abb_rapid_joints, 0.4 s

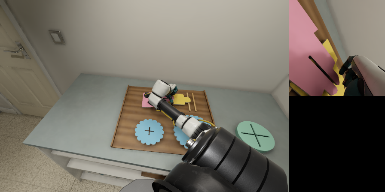R joints 4 39 81 -8 -79 39, 355 -623 40, -39 -33 -86, 64 -77 0, 32, tips 16 15 108, 15 80 109, 6 44 74, -10 40 66, -21 39 59. Torso joints 433. Base. Head -45 45. Camera 49 -63 678, 50 -50 -71, -71 -71 0
MoveAbsJ [4.2,39.1,80.6,-7.9,-79.4,39.4], vmax, fine, tool0;
g_MoveTo 32.2;
Set_thumb [15.6,14.5,108.3];
Set_index [15.4,79.8,109.2];
Set_middle [6.5,43.5,73.8];
Set_ring [-9.6,40.2,65.7];
Set_little [-21.4,39.1,59.5];
Set_torso [433.2];
Set_base [0.0,0.0,0.0];
Set_head [-44.9,45.0];

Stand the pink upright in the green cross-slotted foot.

MoveAbsJ [5.4,38.1,79.3,-9.8,-79.6,38.1], vmax, fine, tool0;
g_MoveTo 32.4;
Set_thumb [15.6,14.3,108.3];
Set_index [15.2,79.9,109.2];
Set_middle [6.5,43.7,73.5];
Set_ring [-9.6,40.0,65.1];
Set_little [-21.2,39.2,59.5];
Set_base [0.1,0.1,0.0];
Set_head [-44.8,45.0];
